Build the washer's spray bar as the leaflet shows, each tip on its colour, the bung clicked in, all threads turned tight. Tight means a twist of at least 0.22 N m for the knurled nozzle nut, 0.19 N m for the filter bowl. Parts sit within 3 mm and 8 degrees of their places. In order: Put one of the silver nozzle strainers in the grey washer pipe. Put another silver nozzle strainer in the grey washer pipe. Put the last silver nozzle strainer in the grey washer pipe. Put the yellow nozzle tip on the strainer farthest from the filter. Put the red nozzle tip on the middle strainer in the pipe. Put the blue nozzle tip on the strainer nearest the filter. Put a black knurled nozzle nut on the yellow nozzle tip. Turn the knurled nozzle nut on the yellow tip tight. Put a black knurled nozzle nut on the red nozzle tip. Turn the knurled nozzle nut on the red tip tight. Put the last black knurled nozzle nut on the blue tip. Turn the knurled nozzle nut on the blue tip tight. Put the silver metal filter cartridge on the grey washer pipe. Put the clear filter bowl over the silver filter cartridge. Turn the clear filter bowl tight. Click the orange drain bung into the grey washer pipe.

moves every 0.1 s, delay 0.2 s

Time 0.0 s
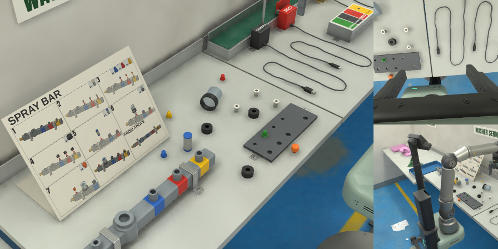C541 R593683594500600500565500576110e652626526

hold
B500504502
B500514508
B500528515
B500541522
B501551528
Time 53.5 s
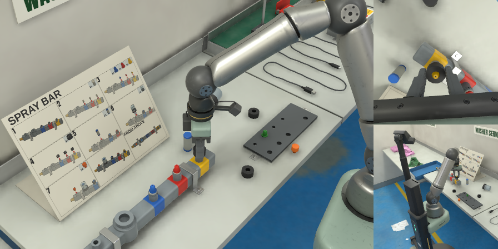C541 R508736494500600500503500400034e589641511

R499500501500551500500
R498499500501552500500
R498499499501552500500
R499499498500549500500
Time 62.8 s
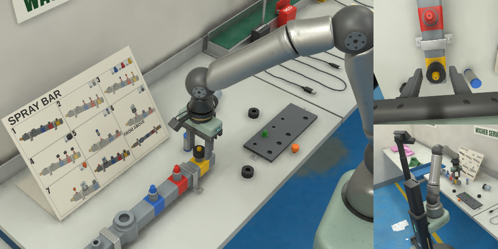C541 R509737494500600500418500558049e587634482

R500500500500446500500
R500501500500447500500
R500500500500447500500
R500500500500446500500
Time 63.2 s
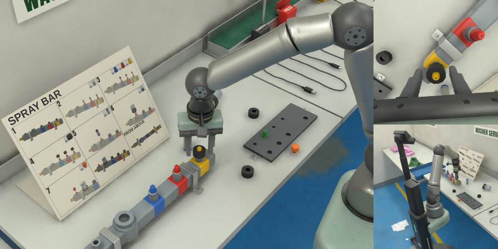C541 R508737494500600500401500488049e587634486

R500500500500446500500
R500500500500451500500
R500500500500464500500
R500500500500476500500
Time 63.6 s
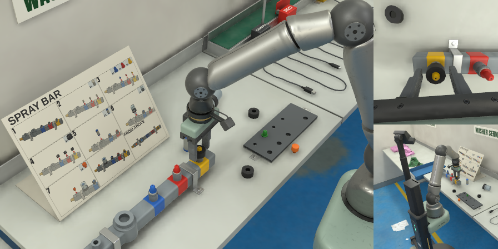C541 R508737494500600500450500413049e588635490

R500500500500481500500
R501501499500482499500e501503517
R501501500500482499500e502508535
R500500502499486500500e503508534
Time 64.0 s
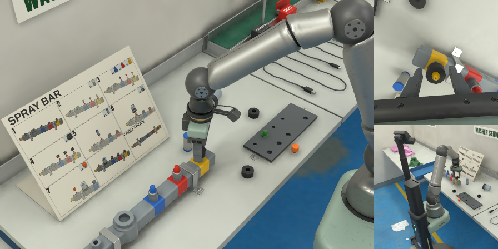C541 R508737494500600500487500401049e588635492

R499499500
hold
hold
R500500501500500501500
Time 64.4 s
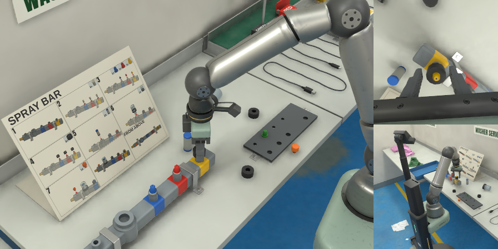C541 R508737494500600500503500400049e589638503

hold
hold
R500500500500500499477
hold
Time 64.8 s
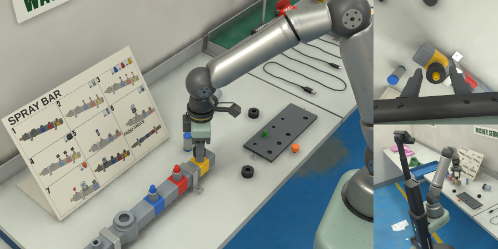C541 R508737494500600500503500400049e589638503

hold
hold
hold
hold
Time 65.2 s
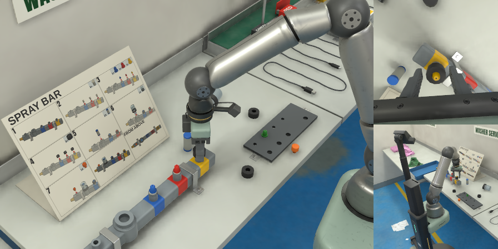C541 R508737494500600500503500400049e588638503

R500500500
hold
R500500500500512500500
R500500500500535500504
R500500500500549500500
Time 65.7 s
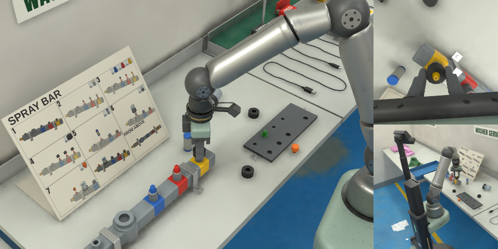C541 R508737494500600500500500400033e588638503

R500500500500553500500
R500500500500554500500
R500500500501554500500
R500500500501554500500
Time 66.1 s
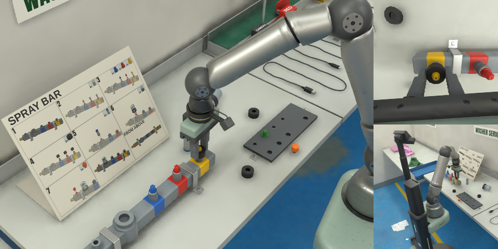C541 R508737494500600499433500426033e588636498

R500500500500554500500
R500500500500554500500
R500500500501553500500
R501500500500553500500
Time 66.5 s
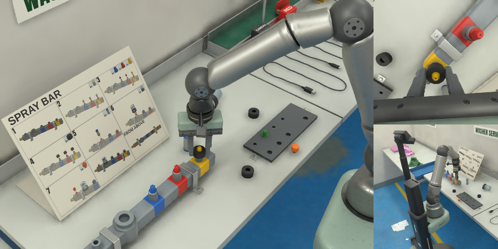C541 R508738494500600500400500500033e588635493

R501500500500554500500
R501500500500554500500
R501500500500554500500
R501500500500554499500
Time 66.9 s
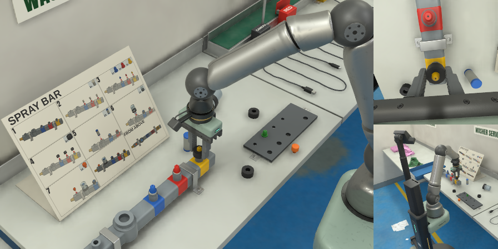C541 R508738494500600500433500574033e587635489

R501500500500554499500
R501500500500554500500
R501500500500554500500
R501500500500554500500
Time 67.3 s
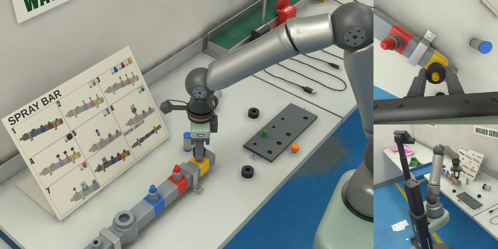C541 R508738494500600500510500600033e587634485

R501500500500554500500
R501500500500554500500
R501500500500554500500
R501500499500553500500
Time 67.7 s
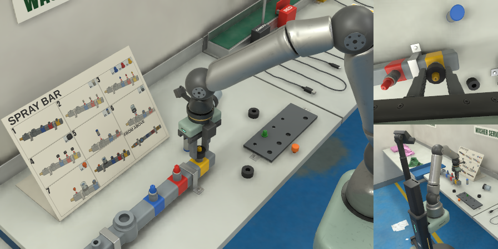C541 R508738494500600500574500567033e586634482

R501500499500553500500
R501500499500554500500
R500500500500554500500
R500500500500554500500
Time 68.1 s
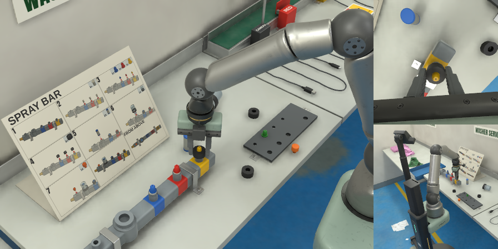C541 R508738494500600500598500481033e586634478

R500500500500554500500
R500500500500554500500
R500500500500554500500
R500500500500546500500
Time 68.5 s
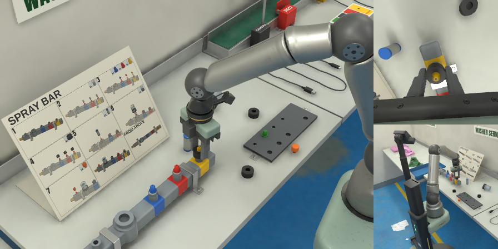C541 R508738494500600500552500414033e585635474

R500500500500531500500
R500500500500522500500
R500500500500520500500e499501491
R501501500500519500500e494505476
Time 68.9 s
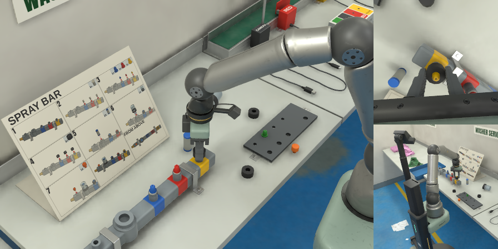C541 R508738494500600500493500400033e584635471

R500501500500518500500e491509463
R500500500500511500500e493508472
R500500500500504500500
hold
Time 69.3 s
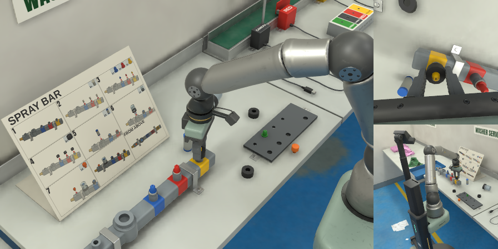C541 R508738494500600500466500406033e582637462

hold
R500500500500499500516
hold
hold
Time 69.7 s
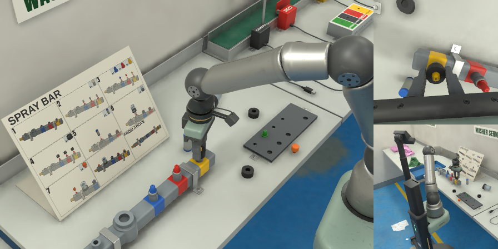C541 R508738494500600500465500406033e581638459

hold
R500500500500490500500
R500500500500468500500
R500500500500452500500
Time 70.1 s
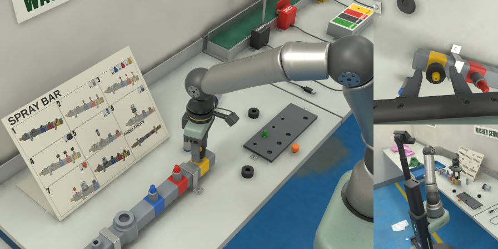C541 R508738494500600500465500406049e581638459

R500499500500447500500
R500500500500446500500
R500500500500446500500
R500500500500446500500
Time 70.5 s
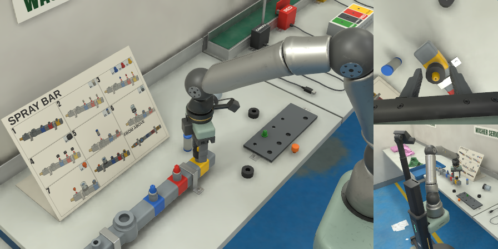C541 R508738494500600500538500407049e582637464

R500500500499446500500
R500500500499447500500
R500500500500447500500
R500500500500446500500
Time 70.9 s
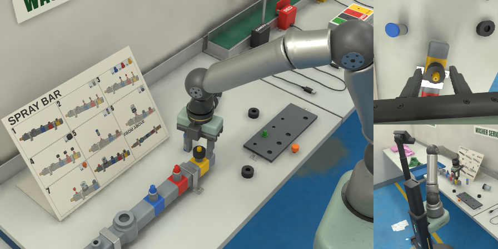C541 R508738494500600500594500466049e584636469

R500500500500446500500
R500500500500446500500
R500500500500446500500
R500500500500446500500
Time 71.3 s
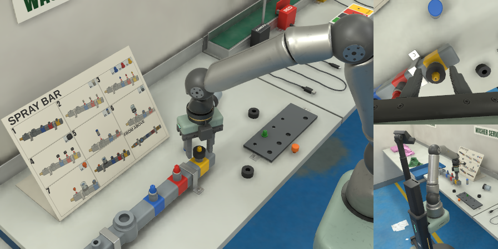C541 R508738494500600500588500547049e585635474

R500500500500447500500
R500500500500447500500
R500500500500446500500
R500500500500446500500
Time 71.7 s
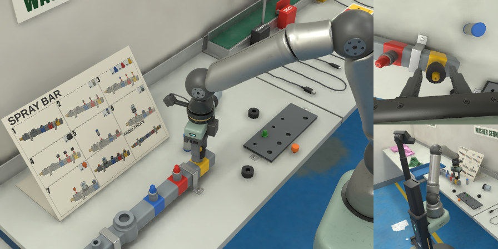C541 R508738494500600500525500597049e586634478

R500500500500446500500e500500504
R500500500500446500500
R500500500500446500500
R501500501500446500500
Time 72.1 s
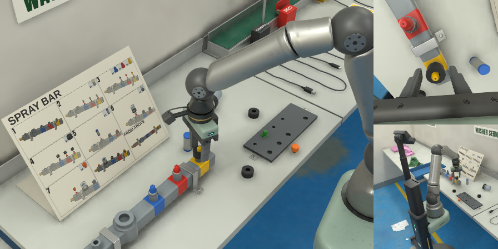C541 R508738494500600500454500589049e586634481

R500500500500447500500
R500500500500447500500
R500500500500446500500
R500500500500446500500
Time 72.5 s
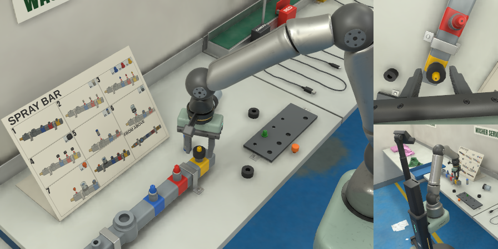C541 R508738494500600500401500516049e587634484

R500500500500446500500
R500500500500446500500
R500500500500447500500
R500500500500454500500
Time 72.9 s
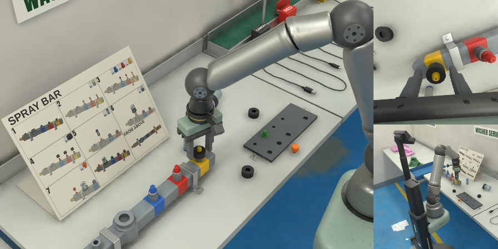C541 R508738494500600500423500437049e587635488

R500500500500467500500
R500500500500477500500
R500501500500481500500
R501501499500482500500e502504519
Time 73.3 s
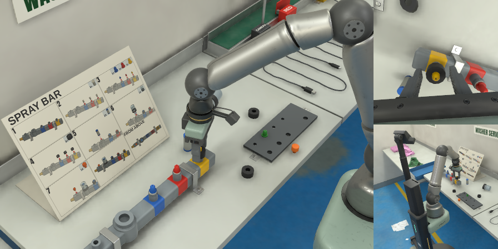C541 R508738494500600500474500404049e587635491

R501501500500482500500e503508537
R500499502499488500500e503508531
R499499500499495500500
hold
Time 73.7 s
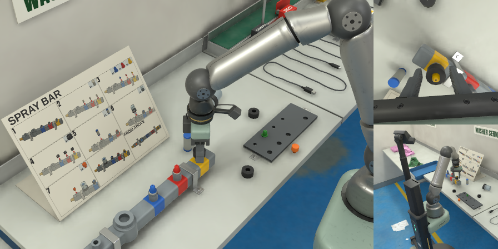C541 R509738494500600501499501400049e588637500

hold
R500500500500500500477
hold
hold
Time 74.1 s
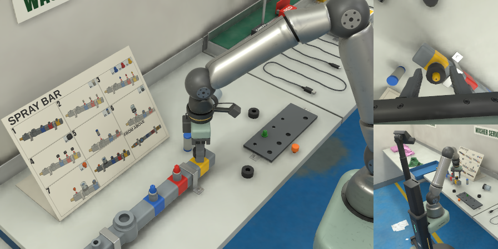C541 R509738494500600500503500400044e588638503

hold
R500500500500501500500
R500500500500517500500
R500500500500538500500
R500500500500549500500
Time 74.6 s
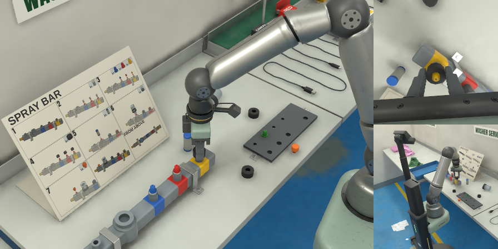C541 R509738494500600500499500400034e588638503

R500500500500552500500
R500500500501553500500
R500500500500553500500
R500500500500552500500
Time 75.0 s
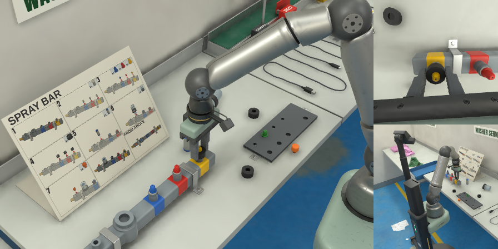C541 R508738494500600500431500427034e588637498

R500500500500552500500
R500500500500553500500
R500500501500553500500
R501500501500552500500
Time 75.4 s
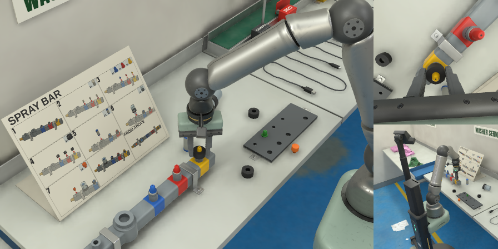C541 R508738494500600500401500490034e588636493

R501500500500552500500
R501500500500553500500
R501500500500553500500
R501500500500552499500
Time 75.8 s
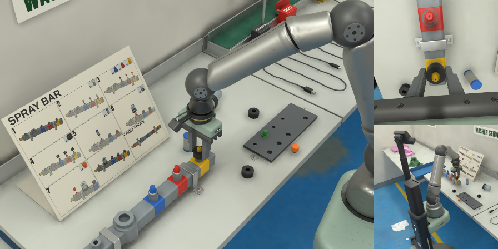C541 R508738494500600500431500573034e587635489

R501500500500552499500
R501500500500552500500
R501500500500553500500
R501500500500553500500
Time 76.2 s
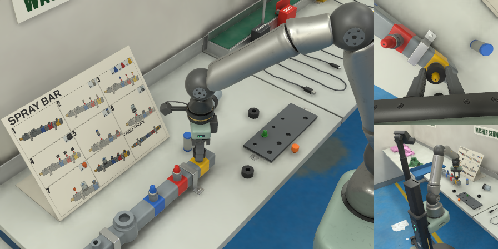C541 R508738494500600500506500600034e587635485

R501500500500552500500
R501500499500552500500
R501500499500553500500
R501500499500553500500
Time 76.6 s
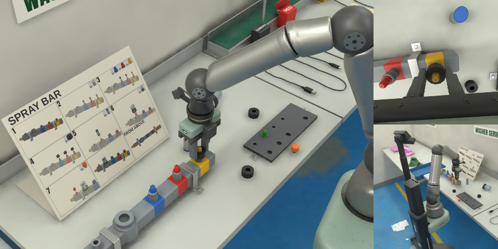C541 R508738494500600500576500565034e586635482

R501500499500552500500
R501500499500552500500
R501500499500552500500
R500500499500552500500
